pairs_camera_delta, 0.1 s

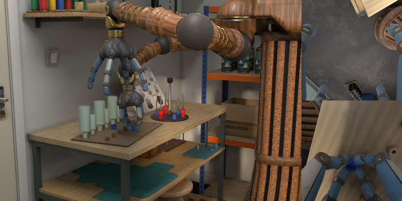R -85 127 1945, 10 98 18, -64 -7 76, 21, tips 0 -21 179, 21 0 179, 0 20 180, -21 0 179. L -127 -55 1506, 0 98 18, 27 -18 95, 195, tips 0 110 179, 110 0 179, 0 -110 179, -110 0 179. Base. Camera 1357, 0 -98 -18

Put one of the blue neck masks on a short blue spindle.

R: position x=+7 y=-24 z=+39 rotation rx=+1.0 ry=+2.6 rz=-0.1 grip=-15 thumb thumb_x=+0 thumb_y=+11 thumb_z=-5 index index_x=-12 index_y=+0 index_z=-6 middle middle_x=+0 middle_y=-16 middle_z=-8 ring ring_x=+13 ring_y=-1 ring_z=-7 | L: position x=+0 y=+0 z=+0 rotation rx=+0.0 ry=+0.0 rz=+0.1 | base forward=+0 left=+0 turn_left=+0.0
